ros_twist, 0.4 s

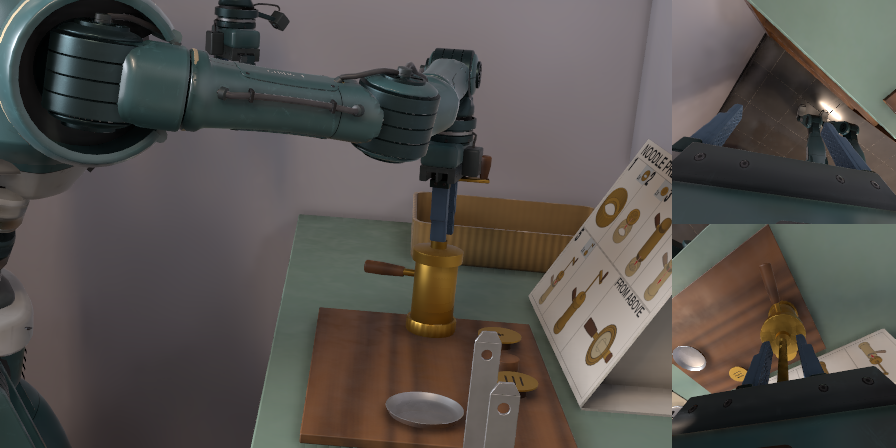R 560 -40 956, 2 -2 -100, 67 74 0, 34. L 415 424 1049, 0 0 -100, 0 -100 0, 110. Base. Camera -181 -1300 1328, 41 88 -25, 91 -40 7

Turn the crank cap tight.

right_twist: {linear: {x: 0.000, y: 0.000, z: 0.067}, angular: {x: 0.01, y: 0.01, z: 0.00}}
right_gripper: {position: 0.034}
left_twist: {linear: {x: 0.000, y: 0.000, z: 0.000}, angular: {x: 0.00, y: 0.00, z: 0.00}}
left_gripper: {position: 0.110}
cmd_vel: {linear: {x: 0.000, y: 0.000}, angular: {z: 0.000}}
